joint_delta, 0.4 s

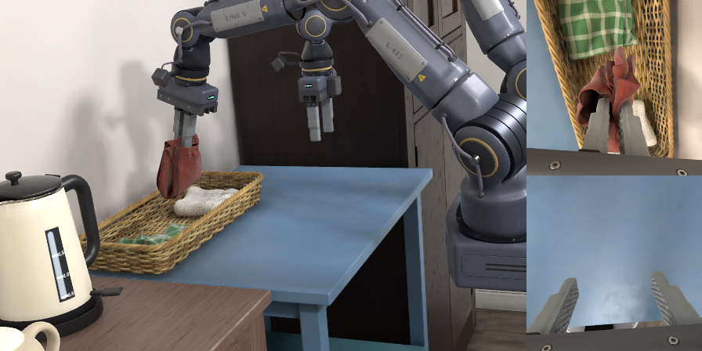R joints -13 30 3 92 -23 65 27, 481 -139 932, 0 0 -100, 0 -100 0, 70. L joints -23 48 -23 56 -3 65 83, 659 140 977, 26 -3 -97, 94 -24 26, 9. Torso joints 450. Base. Camera -159 1558 1337, 41 -88 -26, -91 -39 -10

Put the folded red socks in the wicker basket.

R500499500501500500500500 L509630476350526490657498 B500500500
